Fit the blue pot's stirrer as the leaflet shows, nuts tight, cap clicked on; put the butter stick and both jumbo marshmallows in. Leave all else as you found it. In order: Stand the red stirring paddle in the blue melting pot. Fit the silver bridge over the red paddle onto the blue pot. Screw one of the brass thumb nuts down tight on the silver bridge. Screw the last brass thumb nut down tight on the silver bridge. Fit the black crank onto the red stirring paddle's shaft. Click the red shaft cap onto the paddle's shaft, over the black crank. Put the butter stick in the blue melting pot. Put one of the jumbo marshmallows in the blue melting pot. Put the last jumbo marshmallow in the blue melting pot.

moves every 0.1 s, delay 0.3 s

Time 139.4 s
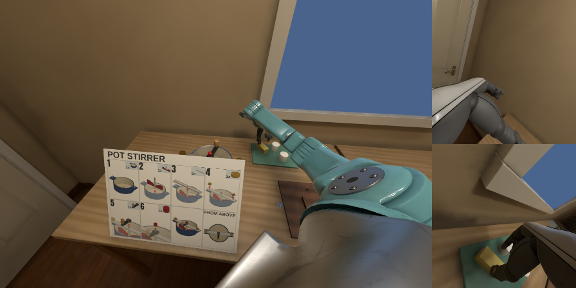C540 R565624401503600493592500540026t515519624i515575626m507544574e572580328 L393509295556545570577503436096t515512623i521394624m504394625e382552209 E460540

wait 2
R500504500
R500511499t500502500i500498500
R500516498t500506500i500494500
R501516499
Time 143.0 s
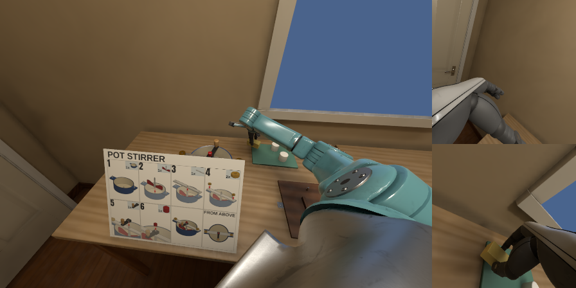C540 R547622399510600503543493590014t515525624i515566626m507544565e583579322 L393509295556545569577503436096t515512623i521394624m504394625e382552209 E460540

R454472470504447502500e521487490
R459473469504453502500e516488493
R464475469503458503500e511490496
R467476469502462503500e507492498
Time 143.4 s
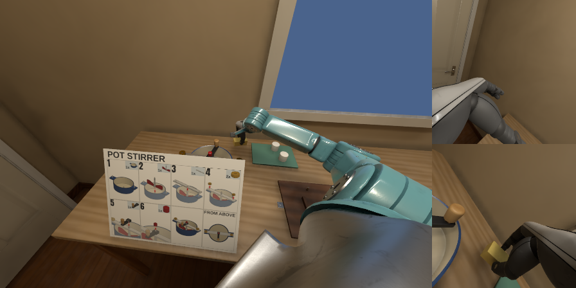C540 R526611389503599514466488593014t515525624i515566626m507544565e593574318 L393508295556545569577503436096t515512623i521394624m504394625e382552209 E460540

R470478468502465503500e503493501
R474479468502469503500e501493503
R477481470501473503500
R480483473500477503500
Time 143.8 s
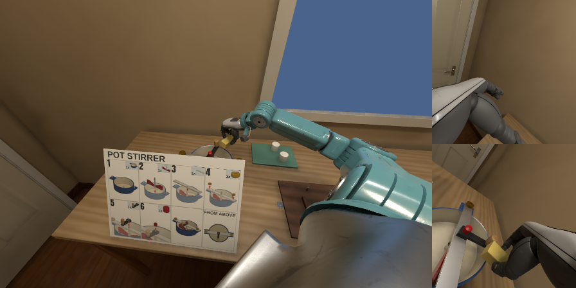C540 R512602376491598517422482560014t515525624i515566626m507544565e596571317 L393509295556545570577503436096t515512623i521394624m504394625e382552209 E460540

R484486477500481503500
R489489481500486502500
R493493487499491501500e499495503
R496496494499495501500e500495502
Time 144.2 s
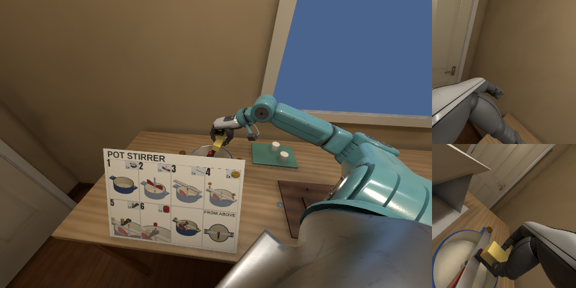C540 R503594364482597514407478530014t515525624i515566626m507544565e596568319 L393508295556545570577503436096t515512623i521394624m504394625e382552209 E460540

Re500498501
R500500500
hold
hold
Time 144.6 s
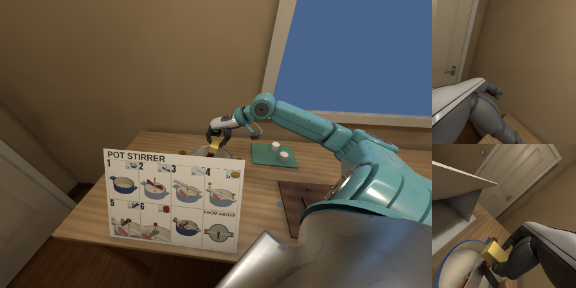C540 R501593361479597512405477521014t515525624i515566626m507544565e596567319 L393509295556545570577503436096t515512623i521394624m504394625e382552209 E460540

R496505498
R491512495
R484521490
R479528487
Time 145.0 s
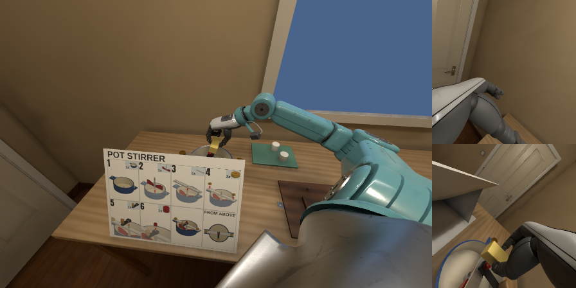C540 R500593360479597512405477521014t515525624i515566626m507544565e596567319 L393508295556545570577503436096t515512623i521394624m504394625e382552209 E460540

R479533486
R482533488
R489527492
R495520497
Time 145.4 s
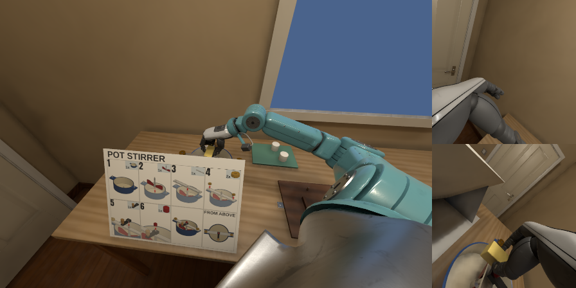C540 R493604356479597511405477522014t515525624i515566626m507544565e591575319 L393508295556545570577503436096t515512623i521394624m504394625e382552209 E460540

R499511499
hold
hold
hold
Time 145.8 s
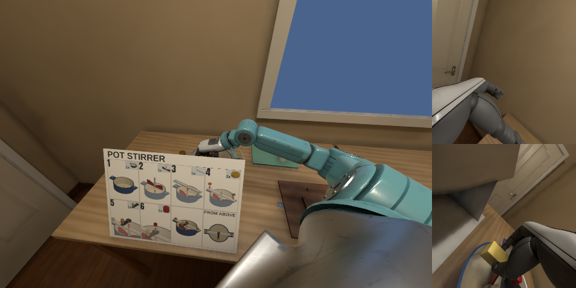C540 R490613354479597511405477521014t515525624i515566626m507544565e589581317 L393508295556545570577503436096t515512623i521394624m504394625e382552209 E460540

R500507501
R499515501
R499526501
R497531502
R492529506
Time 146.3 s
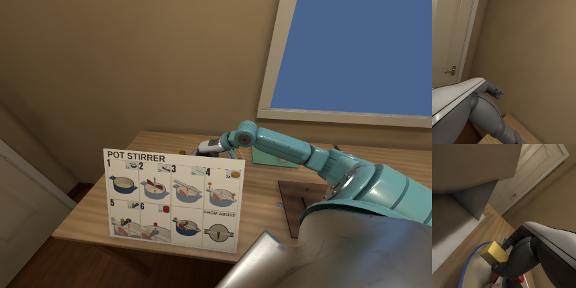C540 R490615354479597511405477522014t515525624i515566626m507544565e588582317 L393508295556545570577503436096t515512623i521394624m504394625e382552209 E460540

R487523510
R488517509
R493513506
R497507503
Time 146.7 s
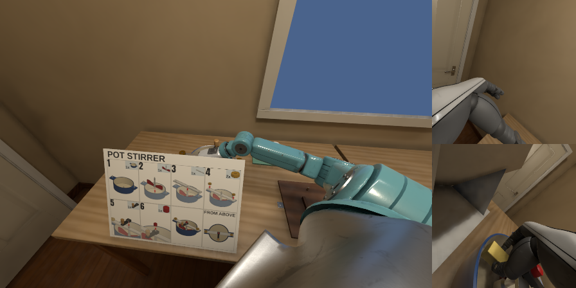C540 R487627355479597511405477521014t515525624i515566626m507544565e584588315 L393508295556545570577503436096t515512623i521394624m504394625e382552209 E460540

hold
R500500500
hold
hold
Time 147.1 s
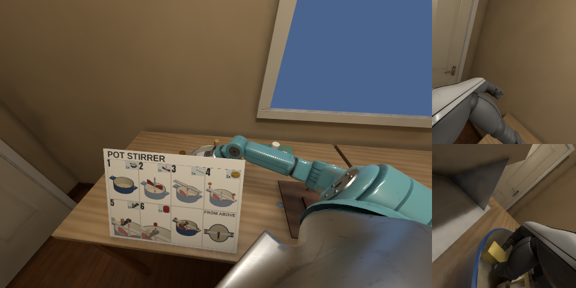C540 R484631358479597511405477521014t515525624i515566626m507544565e581590315 L393508295556545570577503436096t515512623i521394624m504394625e382552209 E460540

Rt500503499i500497499
Rt500499500i500499500
Ri500501500
Rt500499500i500502500
Rt500498500i500503500
Rt500497500i500503500
Ri500503500
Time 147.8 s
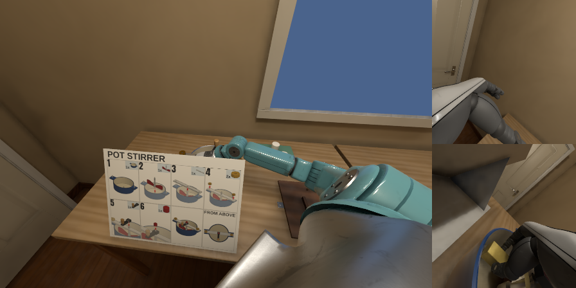C540 R485631358479597512405477521017t515524624i515568626m507544565e581590315 L393508295556545570577503436096t515512623i521394624m504394625e382552209 E460540

Rt500499500i500501500
Ri500502500m500499504
Ri500501500m500500506
R500495500m499500506
R500487500m499500505
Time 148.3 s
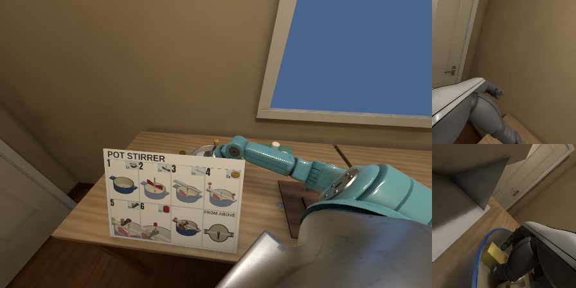C540 R485631358479597512405477521021t515521624i515571626m507544565e581590315 L393508295556545570577503436096t515512623i521394624m504394625e382552209 E460540

R500474500m500500502
R500462500m500500502
R501455501m500500502
R502453502
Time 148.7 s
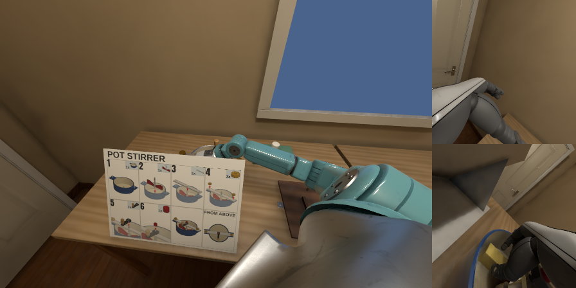C540 R485628358479597512405477522021t515521624i515572626m506543572e582588317 L393508295556545570577503436096t515512623i521394624m504394625e382552209 E460540

R509457509500503499500t500495500i500505500
R520464520499509498500t500493500i500507500
R531471529498513498500e513480503
R538476534498515498500
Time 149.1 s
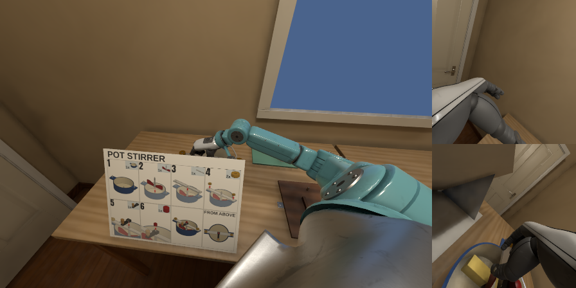C540 R485609359479597512405477522021t515521624i515573626m506543574e583581321 L393508295556545570577503436096t515512623i521394624m504394625e382552209 E460540

R542480534498515498500
R546484531498515497500
R550489526498516497500
R552493522498517497500e524483486
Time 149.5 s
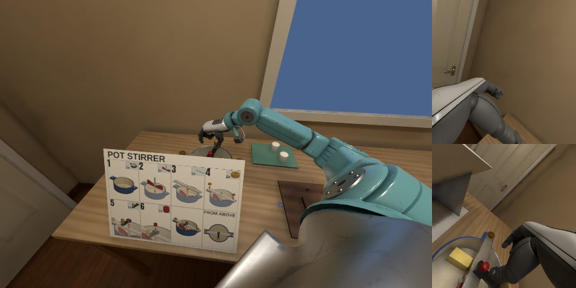C540 R499598371485598513410481540031t515515624i515579626m506543574e590572322 L393509295556545570577503436096t515512623i521394624m504394625e382552209 E460540

R553495519498517497500e517498484
R555498517498517497500
R557501515498517497500
R557504512498517496500
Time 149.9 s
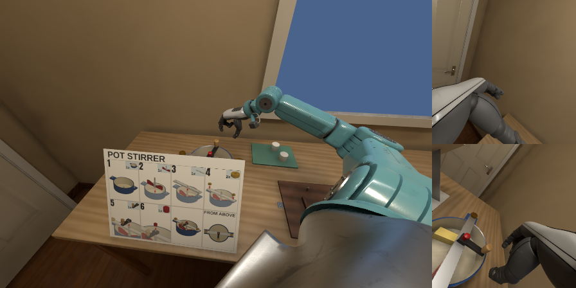C540 R520593381491599513421485560032t515515624i515579626m506543574e599565317 L393509295556545570577503436096t515512623i521394624m504394625e382552209 E460540

R557508509498518496500
R557512506498518496500
R556517502498517497500
R554523497498516497500
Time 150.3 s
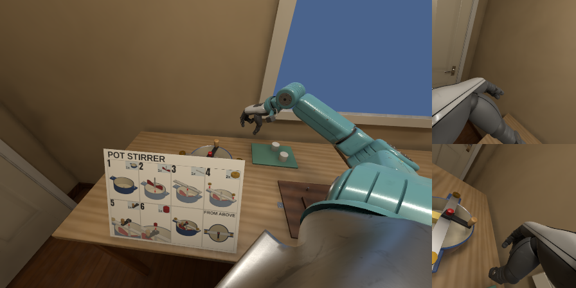C540 R544594387498599511438490578032t515515624i515579626m506543574e603572309 L393509295556545570577503436096t515512623i521394624m504394625e382552209 E460540

R551529492497516497500
R547532489497516496500
R542536489498516496500
R534539490498515497500
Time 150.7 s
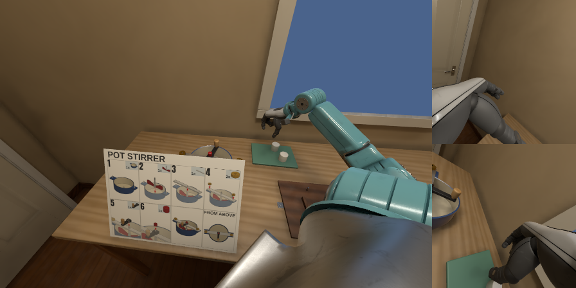C540 R567601387503600508458494590032t515515624i515579626m506543574e604580299 L393509295556545569577503436096t515512623i521394624m504394625e382552209 E460540

R524536493498513498500
R512529497499509498500
R504519500500505498500
R500508501500503499500
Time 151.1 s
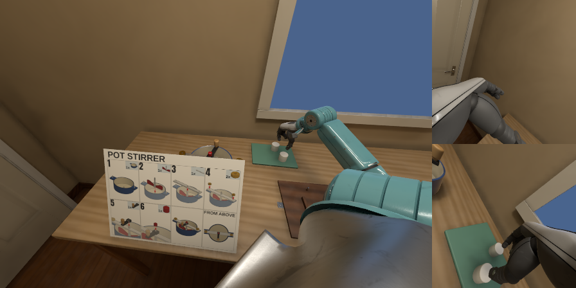C540 R583616382508600503479499598032t515515624i515579626m506543574e604586290 L393509295556545570577503436096t515512623i521394624m504394625e382552209 E460540

R500502500
R500500500500500500500
hold
R500501500
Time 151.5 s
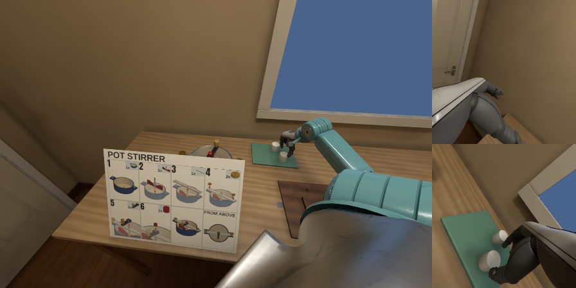C540 R585623382510599501486500599032t515515624i515579626m506543574e603588289 L393509295556545570577503436096t515512623i521394624m504394625e382552209 E460540

R500507500
R501513500t500504500i500497500
R501515500t500506500i500495500
R501514500i500494500
R501509500t500505500i500494500
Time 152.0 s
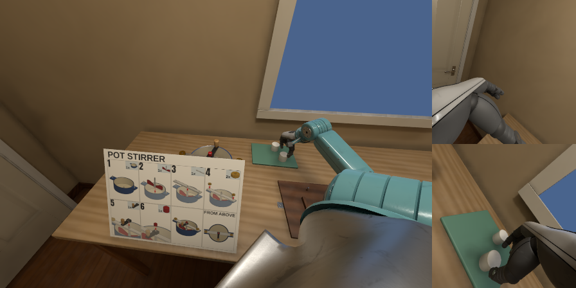C540 R585625382510599501486500599032t515515624i515579626m506543574e603589289 L393509295556545570577503436096t515512623i521394624m504394625e382552209 E460540

R500504500t500504500i500493500
R500502500t500504500i500493500
Rt500501500i500496499
Rt501504499i501494498m500500497
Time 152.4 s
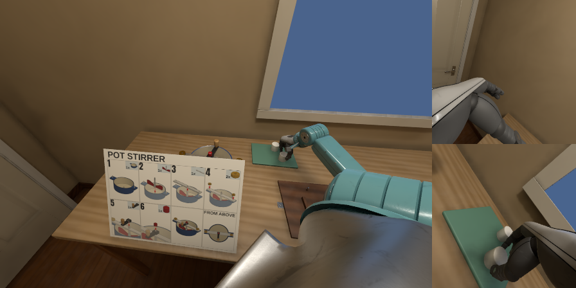C540 R586629382510599502486500599022t515521624i515573626m506543574e602590288 L393509295556545570577503436096t515512623i521394624m504394625e382552209 E460540

hold
R500501500t500507499i500493499m500500497
Ri500494499m500500497
Rm500500497
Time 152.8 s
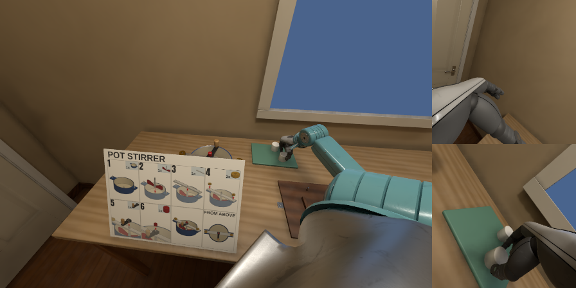C540 R586630382510599502486500599021t515521624i516570625m506543572e602590288 L393509295556545570577503436096t515512623i521394624m504394625e382552209 E460540

R500496500m500500497
R500488500
R496478495500497500500m500501498
R489471488501492501500
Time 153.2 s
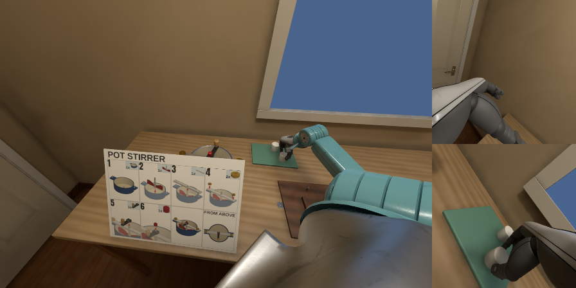C540 R586629382510599501486500599019t515522624i515570625m506543569e602590288 L393509295556545570577503436096t515512623i521394624m504394625e382552209 E460540

R483468480501487502500
R478467474501484502500
R474468471502482502500e510493486
R471469471502481503500
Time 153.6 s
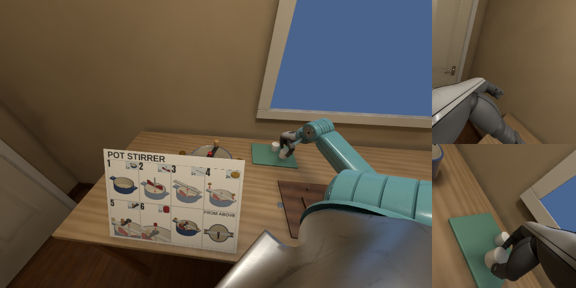C540 R582619377509600504476499597019t515523624i515569625m506544567e605588286 L393509295556545570577503436096t515512623i521394624m504394625e382552209 E460540

R468473472501480503500
R464477474501480503500
R462483476501481503500
R461488480502481503500
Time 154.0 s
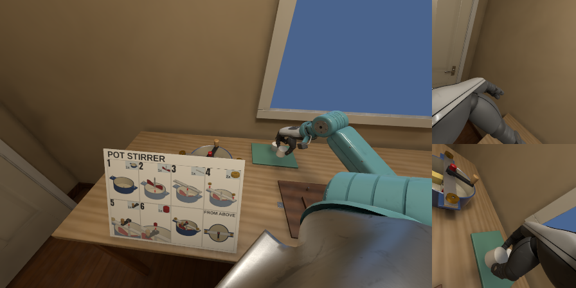C540 R570605366504600508451495587019t515523624i515569625m506544567e608585281 L393509295556545570577503436096t515512623i521394624m504394625e382552209 E460540

R458492482502481503500
R456495484502481502500
R454498485501481502500
R453500487501481503500
